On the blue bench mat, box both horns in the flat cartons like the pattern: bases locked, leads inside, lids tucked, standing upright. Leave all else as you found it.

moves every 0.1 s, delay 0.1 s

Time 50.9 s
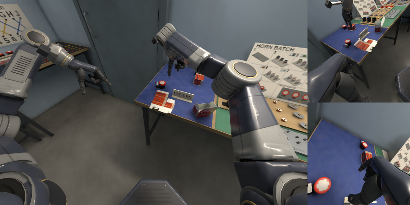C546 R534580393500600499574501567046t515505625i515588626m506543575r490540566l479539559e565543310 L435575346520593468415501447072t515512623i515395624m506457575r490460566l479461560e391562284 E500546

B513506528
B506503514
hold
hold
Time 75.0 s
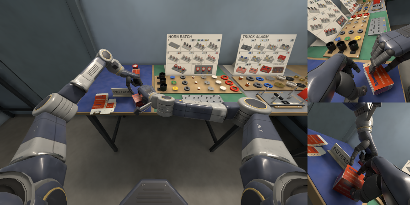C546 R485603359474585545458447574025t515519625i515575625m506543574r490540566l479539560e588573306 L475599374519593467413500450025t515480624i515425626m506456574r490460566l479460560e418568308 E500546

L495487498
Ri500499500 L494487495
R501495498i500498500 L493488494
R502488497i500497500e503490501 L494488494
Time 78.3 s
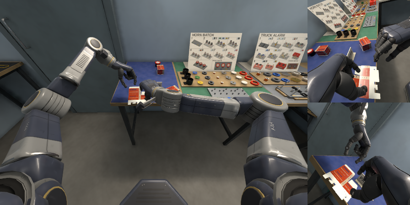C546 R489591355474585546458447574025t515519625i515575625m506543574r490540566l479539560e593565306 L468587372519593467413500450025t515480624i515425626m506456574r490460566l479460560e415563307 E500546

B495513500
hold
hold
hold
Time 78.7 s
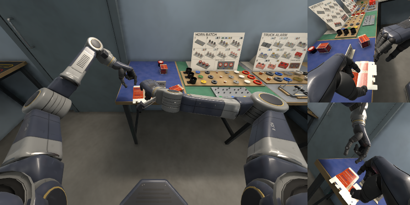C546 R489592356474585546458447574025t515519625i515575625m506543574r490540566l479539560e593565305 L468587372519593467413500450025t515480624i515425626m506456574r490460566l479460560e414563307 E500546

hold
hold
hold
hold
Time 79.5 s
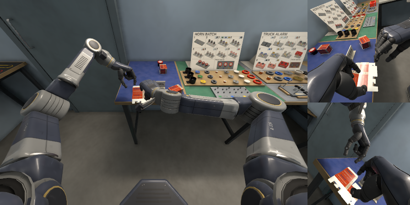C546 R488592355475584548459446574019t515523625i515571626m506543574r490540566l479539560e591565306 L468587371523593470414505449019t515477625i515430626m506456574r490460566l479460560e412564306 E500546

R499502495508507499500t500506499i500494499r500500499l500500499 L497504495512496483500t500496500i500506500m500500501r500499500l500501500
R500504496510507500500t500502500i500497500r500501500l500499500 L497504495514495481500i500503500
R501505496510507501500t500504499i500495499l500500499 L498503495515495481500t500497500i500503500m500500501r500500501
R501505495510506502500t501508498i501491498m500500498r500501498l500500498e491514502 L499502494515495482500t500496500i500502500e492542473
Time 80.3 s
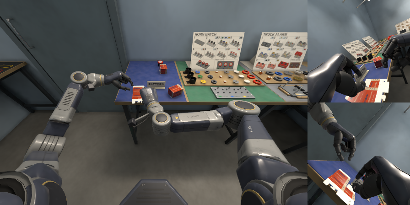C546 R488594353481569570474428564003t515534624i516559625m506544573r490540565l479539559e584577308 L468590369566574510437562453006t515469624i516439625m506456574r490460566l478461560e402598285 E500546

R501508496509502507500i499504501l500500501 L500510498514495485500t500499500i500501500m500500501r500500501l501499500
R502508497509501507500 L500512497514494486500t500496499i500504499m500500499r500500499l500499499
R502509497509500508500 L501514495514494487500t499505502i499494502m500500501r500500501l500500501
R502511497510499508500 L501515492513494487500
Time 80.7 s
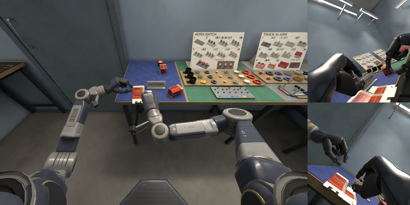C546 R489598352476554581486416552006t515532624i515562625m506544574r490540566l479539560e583586305 L468594369580550533460585466000t515465623i516443624m507456573r490460565l479460559e411614275 E500546

R503513497512498508500e502512494 L502517490512493488500t500504501
R504515498513497507500 L502518486512492489500
R504516499514495507500 L503519482512491489500
R504518501515493506500 L504522479512490490500
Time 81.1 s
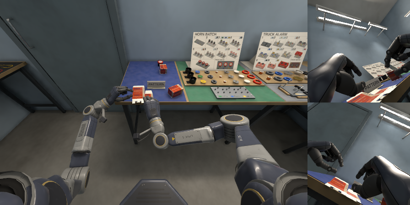C546 R489603352468535588494407536006t515532625i515562625m506544574r490540566l479539560e584591302 L468601365582527550480596480007t515469624i515438626m507456574r490460566l479461559e424627264 E500546

R505520502516491505500 L504524477511489491500
R506520502517489505500 L504525478510488492500
R505520502516488504500e492502502 L505524480509487493500
R504516501512489502500e491500504 L504520484507489495500
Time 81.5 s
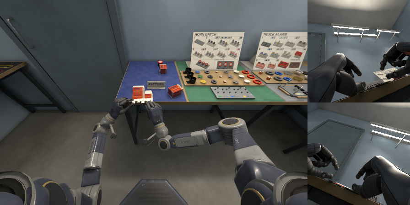C546 R491611353453510588499401511006t515532625i515562625m506544574r490541566l479539560e583595301 L469611356574507567496600494007t515469624i515438626m507456574r490460566l479461559e439634250 E500546

R503511500508492502500 L503514487505493498500
R502505499504496501500 L502507492503497499500
R500501499 L501501497501499500500
hold
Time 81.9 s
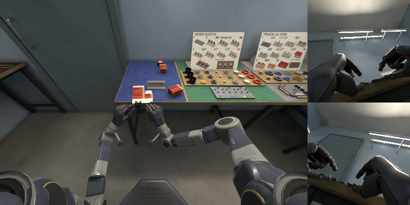C546 R492615353444500583500400500006t515532625i515562625m506544574r490541566l479539560e581595302 L470616352567500574500600500007t515469624i515438626m507456574r490460566l479461559e445635242 E500546

hold
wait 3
L500500500
hold
hold
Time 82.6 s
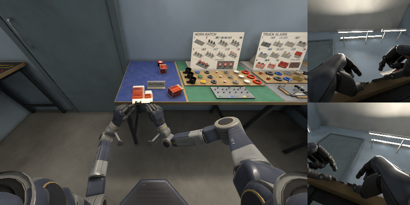C546 R492615353444500583500400500006t515532625i515562625m506544574r490541566l479539560e581595302 L470616352567500574500600500007t515469624i515438626m507456574r490460566l479461559e445635242 E500546

hold
R500499505 L500499505
R500499511 L499499512
R500500512 L499499514
R500500511 L500499513
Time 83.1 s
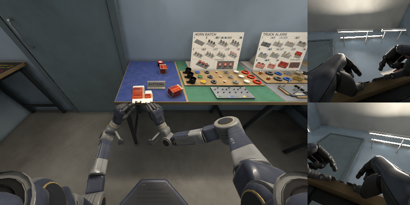C546 R491615355444500583500400500006t515532625i515562625m506544574r490541566l479539560e580595302 L470616354567500574500600500007t515469624i515438626m507456574r490460566l479461559e443635245 E500546

R500499509 L500499510
R499499506 L499499507
R500499503
R500499500 L500500500
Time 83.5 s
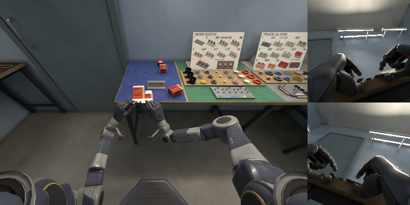C546 R491615360444500583500400500006t515532625i515562625m506544574r490541566l479539560e578595303 L470616360567500574500600500007t515469624i515438626m507456574r490460566l479461559e440634250 E500546

hold
hold
Lt500496500i501505500
Lt500495500
Li501506500
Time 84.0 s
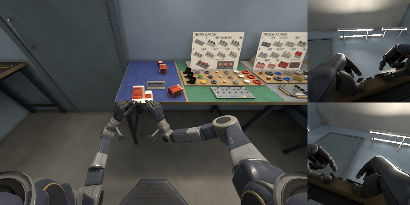C546 R491615360444500583500400500006t515532625i515562625m506544574r490541566l479539560e578595303 L469616360567500574500600500004t515467624i516440626m507456574r490460566l479461559e440634250 E500546

Lt500496500i501506500
Lt500496500i500505500
Li500505499
Lt500496500
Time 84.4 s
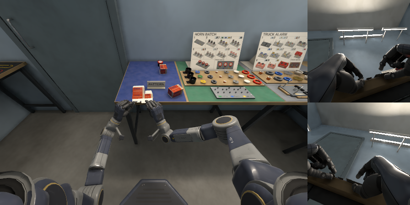C546 R491615360444500583500400500006t515532625i515562625m506544574r490541566l479539560e578595303 L469616360567500574500600500000t515462624i516446626m507456574r490460566l479461559e440634250 E500546

L500499496t499496500i500502500
L500499494t500497499i501503499
L500500495t501493497i502510496m500500498r500500498l500500498
Lt502488495i503515494m500500497r500500497
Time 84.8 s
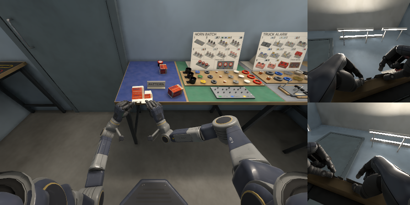C546 R491615360444500583500400500006t515532625i515562625m506544574r490541566l479539560e578595303 L469616359567500574500600500000t515460624i517447626m507456574r490460566l479461559e441634249 E500546

L501499499m500500497l501500497
Lt501487495m500500497r500500497
Lm500500497r500500497l501499498
L500499499m500500497l500500498
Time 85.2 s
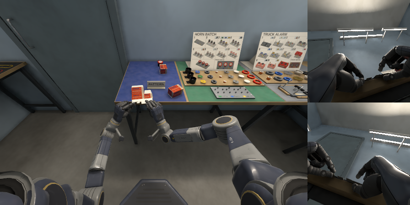C546 R491615360444500583500400500006t515532625i515562625m506544574r490541566l479539560e578595303 L470616359567500574500600500000t516460624i519449625m507456570r490460562l479461556e441634248 E500546

Rt500506500i501495500 Lm500500497r500500497l500500498
hold
Rt500506500 Lm500500497r500499497l500499498
Rt499505500i500495500
Rt499505500i500496500 Lt501488495m500500497l500499498
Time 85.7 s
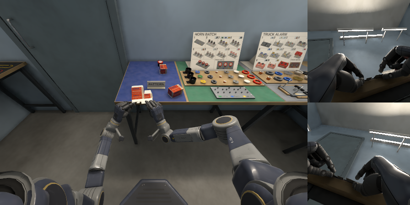C546 R491615360444500583500400500000t515537625i516557625m506544574r490541566l479539560e578595303 L470616359567500574500600500000t516460624i519449625m507456566r491460559l479460554e441634248 E500546

Rt500500499i501495500 Lm500499498r499499498
Rt500503499i500498499 L500498499
Rt501508497i501494497m500500499r500500498l500500499 L500495499
Rt501514496i501490496m500500497r500500497l500500497 L502490499r500498499l500499499
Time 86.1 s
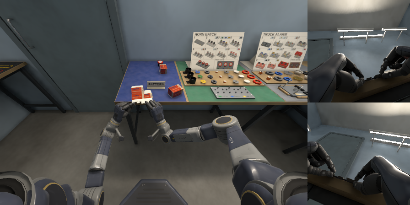C546 R491615360444500583500400500000t515539625i517553626m506544574r490540566l479539560e578595303 L470616359567500574500600500000t516460624i519449625m507456563r490459557l478459552e441634248 E500546

Rt501515495i502488495l501500497 L504485499
Rt501513495i502487495m500500497r500500497 L507482499
Rm500500497r500500497l501501497 L511481500
Rm500500497 L515482500
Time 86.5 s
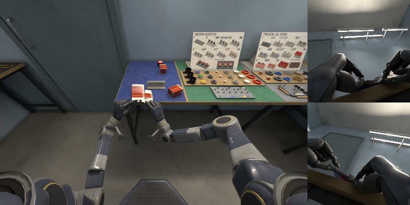C546 R491615360444500583500400500000t515542624i516553625m506544571r490540564l479539557e578595303 L471611359567500574500600500000t516460623i519449625m507455563r490457556l478458551e442634248 E500546

Rm500500497r500500497 L517485500t502488496m500500499e497499501
Rm500500497r500500497l500500498 L518489500
L517492500
Rm500500497r500501497l500500498 L516495500
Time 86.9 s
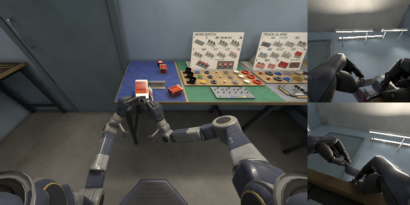C546 R491615360444500583500400500000t515542624i517552625m506544568r490540560l479540554e578595303 L477604359567500574500600500000t516460624i519449625m507455563r490457556l478458551e441634248 E500546

L511497500
L506498500
Rm500501498r499501499l500501499 L503499499
Lt503487495
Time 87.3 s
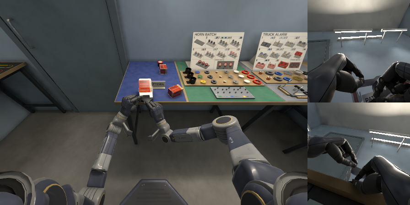C546 R491616360444500583500400500000t515542624i517552625m507544565r490541557l479540552e578595303 L483602360567500574500600500000t516460624i519449625m507455562r490457556l478458551e441634248 E500546

hold
Rr500501499l500501499
Rt501512496 Lt503488496
Rt500506498i501494498 Lt501494498i500506498
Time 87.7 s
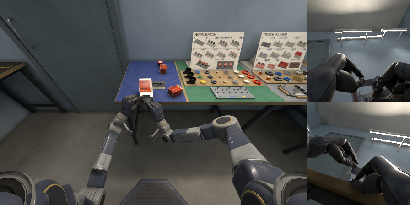C546 R491616360444500583500400500000t515542624i517552625m507545563r490543556l478542551e578595303 L483602360567500574500600500000t517460624i519449625m507455562r490457556l478458551e442634248 E500546

Rt500499500i500501500r500499501l500499501 Lt500501500i500499500
Rt500499500i500502500 Lt500502500i500498500
Rt500497500i500503500 Lt500503500i500497500
Rt500497500i499504500 Lt500503500i500496500
Rt500494500i499506500m500499503r500499502l501500502 Lt500506500i499493500m500501503r500502502l500501502
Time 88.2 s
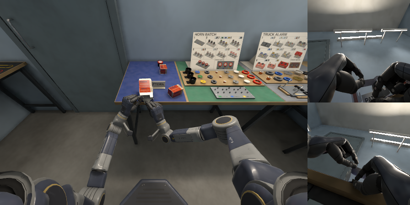C546 R491616360444500583500400500000t515539624i516555625m507545563r490541557l478541552e578595303 L483602360567500574500600500000t516463624i519447625m507455562r490457556l478458551e442634248 E500546

Rt500494500m500498504l501499504 Lt499505500i498493500m500501506r500501504l500501503
Rm500497505r500499505l500499503 Lt499503500r500502507l501502506
Rm500500506l501498503 Li498497500m500500506l500501504
Ri500501500m500500505l501498503 Lm500500502r500501503l500500503
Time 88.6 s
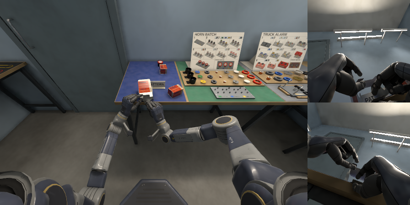C546 R491616360444500583500400500003t515533624i516560625m507543567r490540560l478540555e578595303 L483602360567500574500600500005t516468624i517440625m507456567r490458560l478460554e442634248 E500546

R501499497m500501504r500500502l501499503 L500499494m500500502r500500502l500500502
R501499493r500500502 L501499487m500500502r500500502
R503498488m500500502r500500502 L501494485500506503500r500500502
R505497484498501501500r500500502l500500501 L501488489499515509500m500500502r500500502l501500501
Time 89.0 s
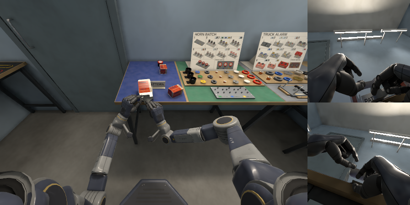C546 R492615358444500583500400500004t515533624i516561625m507543573r490540564l479538558e579595303 L484602356568501574499600500005t515468624i516438625m507457571r490459564l478460558e443635246 E500546

R513493482493502503500r500500502 L499483492498520515500m500500502
R523486481487503505500l500501501 L499480493497521519500m500500502
R530480480483503507500e538485486 L501480499497519522500l500501501e457482541
R534478480480504508500e540481483 L502482509497517524500
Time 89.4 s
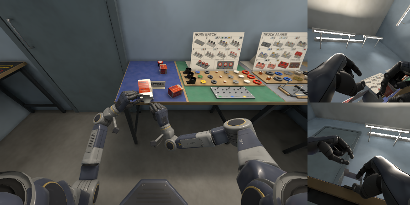C546 R499611350447510584506401515004t515533624i516561625m507543574r490540566l479539559e588594299 L484595352583521551475597500005t515468624i516438625m507457573r490459565l479460559e435632254 E500546

R530480484482504507500 L502484516497515525500
R522485489487502505500 L504484519497512526500
R513492493492501503500 L504485520496509528500
L505485519495506529500
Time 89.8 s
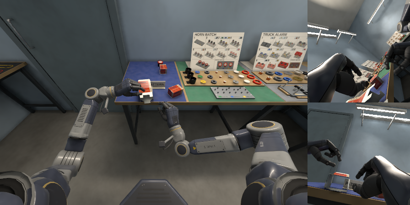C546 R511605344449525582516409538004t515533624i516561625m507543574r490540566l479539560e603587291 L485590359577556532440580505005t515468624i516438625m507457574r490459566l478461559e416617277 E500546

L507489519493503529500e486440544
R500499499 L509496519492501529500e496440540
L510501520490499530500e509440538
L511504521488498531500e522437537
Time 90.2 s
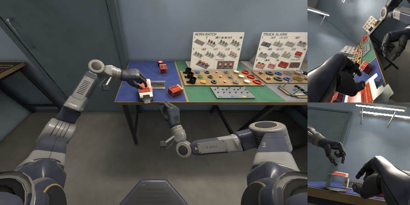C546 R512604344449526582516409539004t515533624i516561625m507543574r490540566l479539560e605586290 L487588367550584521414551502005t515468624i516438625m507457574r490459566l478461559e410590297 E500546

L510504520487496530500
L509503518487494527500
L506501511491495518500
L503500504496498508500
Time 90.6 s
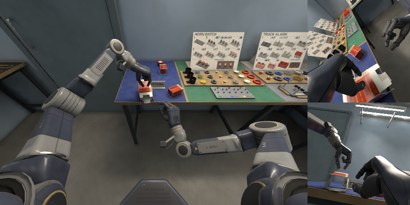C546 R512604344449526582516409539004t515533624i516561625m507543574r490540566l479539560e604586290 L490591375507600503401507490005t515468624i516438625m507457574r490459566l478461559e424565311 E500546

R499499499
hold
hold
hold
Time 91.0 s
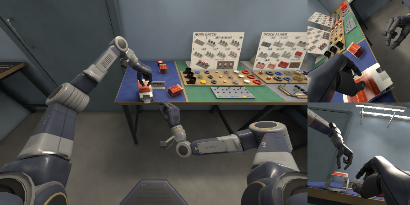C546 R511604344449526582516409539004t515533624i516561625m507543574r490540566l479539560e604586290 L490591376500600499401500489005t515468624i516438625m507457574r490459566l478461559e428562313 E500546

hold
Lt500506502i500492502m499500506
Lt499520503i501478503m498494525
Lt500534501i503466501m498470545
Lt500537497i507465497m498447544
Lt501527496i506477496m501449525
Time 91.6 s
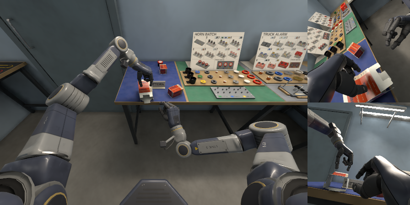C546 R512604344449526582516409539004t515533624i516561625m507543574r490540566l479539560e604586290 L490591376500600500401500489036t515485627i517417628m505451600r490459566l478461559e428562313 E500546

Lt500514497i505489497m502464506
Lm502483500
hold
Ri500501501
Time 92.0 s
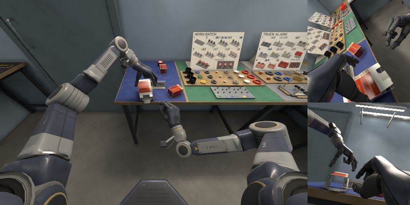C546 R511604344449526582516409539004t515533624i516561625m507543574r490540566l479539560e604586290 L490591376500600500401500489096t515512623i523395625m506397625r490459566l478461559e428562313 E500546

Rt500494502i499508502m499501506r500500502
Rt500480503i500522503m498507525r500499515l501497507
Rt500465501i500532501m497530545r497515543l501501528
Rt500463497i506534497m496553543r497543553l497527546
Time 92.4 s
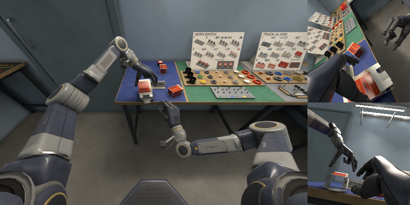C546 R511604344449526582516409539016t515526626i515570627m507543582r490539570l479539561e604586290 L490591376500600500401500489096t515512623i524395625m506394625r490459566l478461559e428562313 E500546

Rt500473496i506524496m497548526r495567538l492556539
Rm502531507r499549514l492558517
Rm502518500r501526500l495540496
Rr502510498l501513495
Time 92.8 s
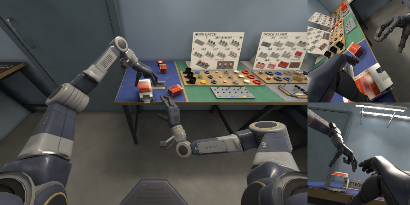C546 R511604344449526582516409539096t515488623i521603625m503598626r486600623l472592608e604586290 L490591376500600500401500489096t515512623i524395625m506394625r490459566l478461559e428562313 E500546

Rr501506499l501508496 L499502499500499500500
L497512499500497500500
L495522499501496500500
L496526500
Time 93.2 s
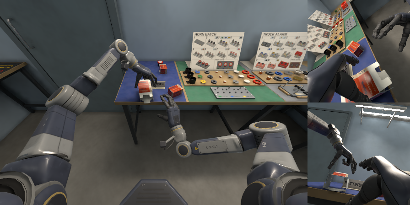C546 R511604344449526582516409539096t515488623i521604625m504607625r488607622l473602603e604586290 L489595376500600500401500486096t515512623i524395625m506394625r490459566l478461559e427564313 E500546

L498524499
L499521499
L500517499
L500509499
